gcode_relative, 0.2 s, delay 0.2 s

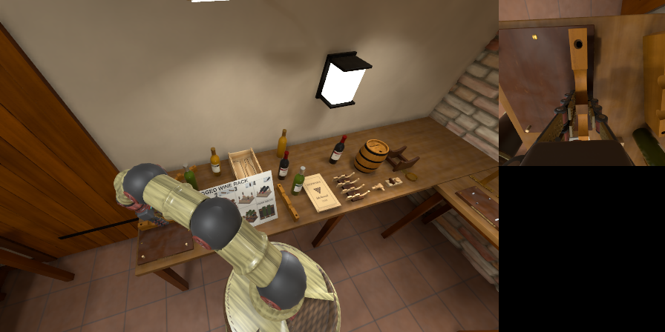R 683 87 872, -12 -19 -97, 84 -54 0, 21. Base. Camera 33 135 1867, 42 -50 -76, -76 -65 1

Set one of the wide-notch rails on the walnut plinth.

G91 G1 X-0.5 Y-0.2 Z-1.3 A0.0 B0.0 C0.0 S0.0
